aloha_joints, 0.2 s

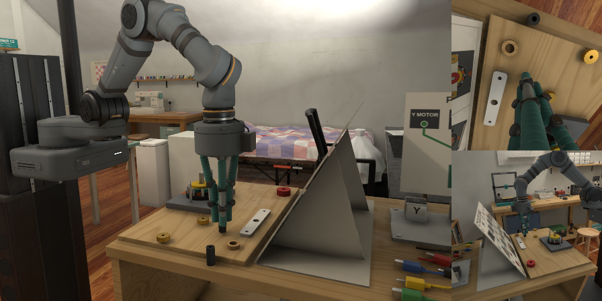R joints -2 18 37 91 -16 60 -2, 609 -108 50, 0 0 -100, -51 -86 0, 15. Torso joints 729. Base. Camera 891 -716 330, -40 90 -20, 92 40 -2
[-0.028, 0.308, 0.652, 1.592, -0.278, 1.046, -0.033, 0.11, 0.729, 0.000, 0.000, 0.000]

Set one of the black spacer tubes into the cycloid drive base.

[-0.044, 0.302, 0.590, 1.636, -0.285, 1.068, -0.053, 0.09, 0.729, 0.000, 0.000, 0.000]
